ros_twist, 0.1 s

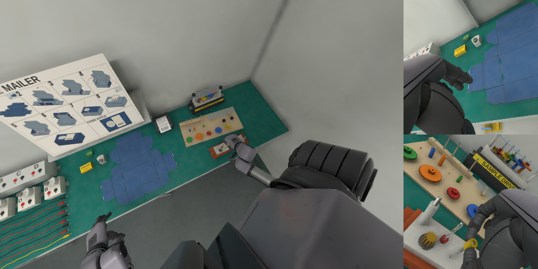R 244 -343 881, 3 -3 -100, 92 -38 4, 1, tips 15 33 108, 22 54 110, 5 44 67, -12 41 60, -27 39 54. L 381 347 1005, 0 0 -100, -100 0 0, 96, tips 15 12 123, 26 -105 124, 5 -106 125, -16 -106 122, -40 -102 103. Base. Camera 197 -41 1727, 24 -27 -93, -74 -67 0

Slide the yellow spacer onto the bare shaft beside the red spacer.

right_twist: {linear: {x: -0.004, y: 0.001, z: -0.123}, angular: {x: 0.00, y: 0.00, z: 0.00}}
right_gripper: {position: 0.000}
right_thumb: {thumb_x: 0.000, thumb_y: 0.000, thumb_z: 0.000}
right_index: {index_x: 0.000, index_y: 0.015, index_z: 0.010}
right_middle: {middle_x: 0.000, middle_y: 0.000, middle_z: 0.015}
right_ring: {ring_x: 0.000, ring_y: 0.000, ring_z: 0.000}
right_little: {little_x: 0.003, little_y: -0.002, little_z: 0.013}
left_twist: {linear: {x: 0.000, y: 0.000, z: 0.000}, angular: {x: 0.00, y: 0.00, z: 0.00}}
left_gripper: {position: 0.096}
left_thumb: {thumb_x: 0.000, thumb_y: 0.000, thumb_z: 0.000}
left_index: {index_x: 0.000, index_y: 0.000, index_z: 0.000}
left_middle: {middle_x: 0.000, middle_y: 0.000, middle_z: 0.000}
left_ring: {ring_x: 0.000, ring_y: 0.000, ring_z: 0.000}
left_little: {little_x: 0.000, little_y: 0.000, little_z: 0.000}
cmd_vel: {linear: {x: 0.000, y: 0.000}, angular: {z: 0.00}}
